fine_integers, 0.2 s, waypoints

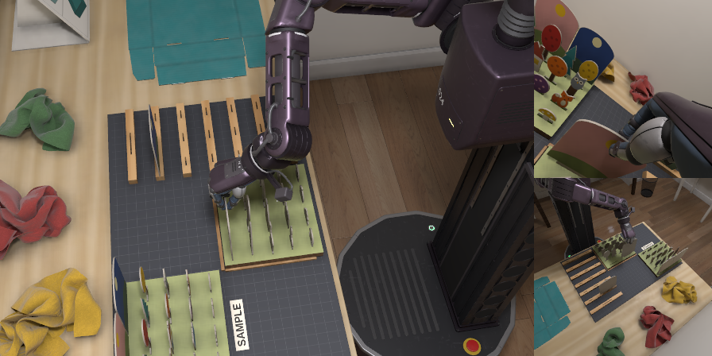R 543 74 159, 7 0 -100, 99 -10 7, 0, tips 13 34 105, 14 45 106, 5 37 57, -8 34 51, -18 33 47. Base. Camera 571 720 1206, -9 -55 -83, -99 16 0
54272,7383,15904,22947,20751,876,0,1257,3400,10506,1364,4501,10596,527,3677,5742,-813,3414,5137,-1792,3322,4665,0,0,0

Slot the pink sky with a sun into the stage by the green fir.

54186,7356,15753,22903,20712,953,0,1346,4047,10318,1465,3855,10393,525,3677,5731,-818,3427,5118,-1772,3319,4660,-10,-1,0
